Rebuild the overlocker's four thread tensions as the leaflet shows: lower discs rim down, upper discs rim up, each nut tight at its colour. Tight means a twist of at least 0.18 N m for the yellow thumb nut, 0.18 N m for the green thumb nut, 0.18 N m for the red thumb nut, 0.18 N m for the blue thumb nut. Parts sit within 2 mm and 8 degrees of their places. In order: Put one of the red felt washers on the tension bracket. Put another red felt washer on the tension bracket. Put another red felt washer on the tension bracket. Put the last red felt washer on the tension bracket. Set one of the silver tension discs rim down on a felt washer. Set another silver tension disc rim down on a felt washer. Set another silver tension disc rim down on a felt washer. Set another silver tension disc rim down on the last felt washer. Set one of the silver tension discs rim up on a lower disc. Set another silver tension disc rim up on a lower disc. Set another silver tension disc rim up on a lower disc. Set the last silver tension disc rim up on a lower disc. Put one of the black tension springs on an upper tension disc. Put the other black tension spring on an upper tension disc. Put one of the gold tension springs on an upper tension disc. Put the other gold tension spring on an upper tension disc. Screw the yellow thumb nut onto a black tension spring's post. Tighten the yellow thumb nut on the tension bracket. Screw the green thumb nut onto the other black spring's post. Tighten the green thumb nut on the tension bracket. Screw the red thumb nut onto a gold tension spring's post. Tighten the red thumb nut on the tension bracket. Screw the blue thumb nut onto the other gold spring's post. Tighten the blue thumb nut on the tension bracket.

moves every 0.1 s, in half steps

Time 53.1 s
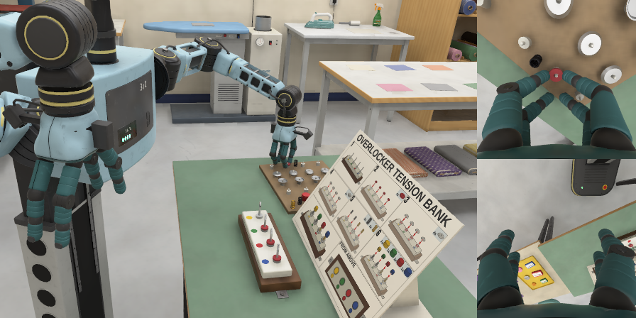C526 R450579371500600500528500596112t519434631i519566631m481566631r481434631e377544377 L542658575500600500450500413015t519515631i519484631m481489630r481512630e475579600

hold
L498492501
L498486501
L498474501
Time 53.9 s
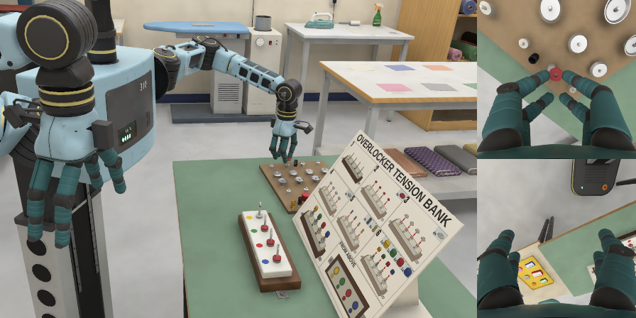C526 R451579371500600500528500596112t519434631i519566631m481566631r481434631e377544377 L542653573500600500448500414015t519515631i519484631m481489630r481512630e473578601

L472476418500520500500
L465478393500528500500
L458478374500534500500
L455478362500540500500
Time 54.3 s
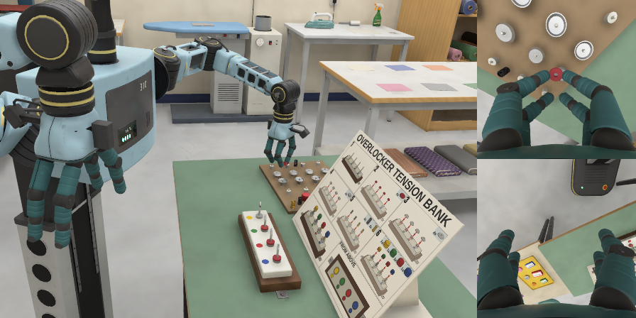C526 R450579371500600500528500596112t519434631i519566631m481566631r481434631e377544377 L536649555500600501435501424015t519515631i519484631m481489630r481512630e476578600

L455478358498544501500
L455476358498546501500
L456478359498548501500
L456478359498548501500e580510444
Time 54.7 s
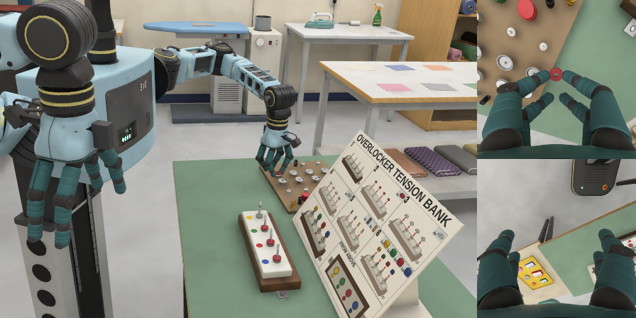C526 R451579371500600500528500596112t519434631i519566631m481566631r481434631e377544377 L530645532500600500418501442015t519515631i519484631m481489630r481512630e485580595

L456478359498548501500
L455476358498546501500
L454476356500546500500
L456478361500542500500
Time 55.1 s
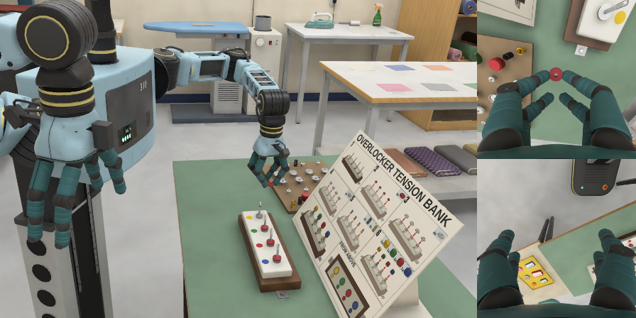C526 R451579371500600500528500596112t519434631i519566631m481566631r481434631e377544377 L524642510500600501406500465015t519515631i519484631m481489630r481512630e499582584

L460480373498536501500
L465482393498528501500
L471486414498520501500e544500424
L479494441498514501500e529498444
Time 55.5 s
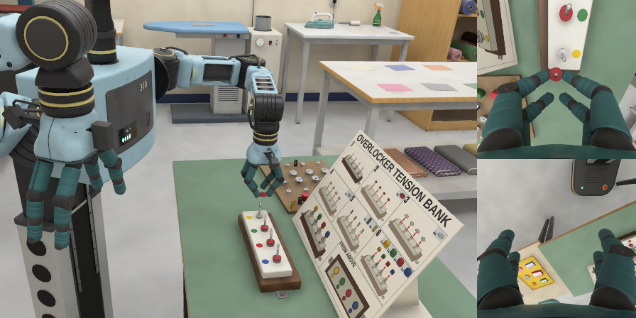C526 R451579371500600500528500596112t519434631i519566631m481566631r481434631e377544377 L519639494500600501402500478015t519515631i519484631m481489630r481512630e509583569

L487500464
L493502481
hold
hold
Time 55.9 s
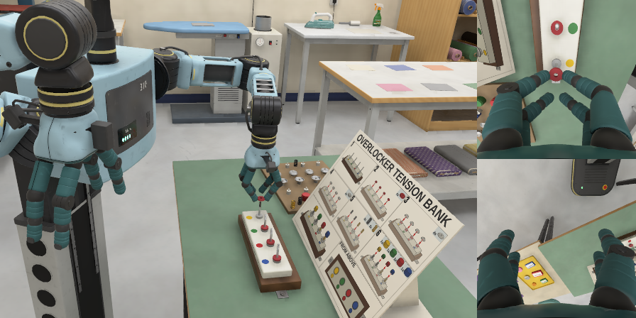C526 R450579371500600500528500596112t519434631i519566631m481566631r481434631e377544377 L518640489500600500402500482015t519515631i519484631m481489630r481512630e512583565

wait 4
L498500505
hold
hold
L499498503
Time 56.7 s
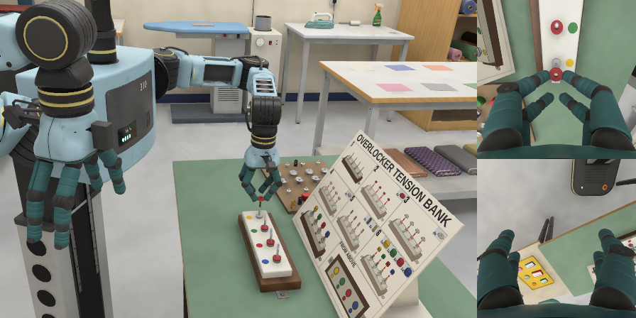C526 R450579371500600500528500596112t519434631i519566631m481566631r481434631e377544377 L518640489500600500402500482015t519515631i519484631m481489630r481512630e511583565

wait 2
L498502501
L496506502
L496510502
L497512504
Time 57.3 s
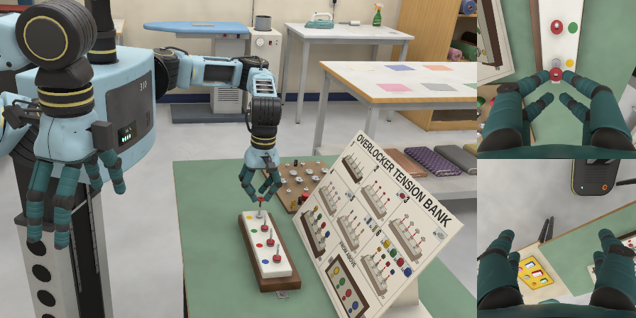C526 R450579371500600500528500596112t519434631i519566631m481566631r481434631e377544377 L518640489500600500402500482015t519515631i519484631m481489630r481512630e511583565

L497512504
L497512504
L498514501
L498518501
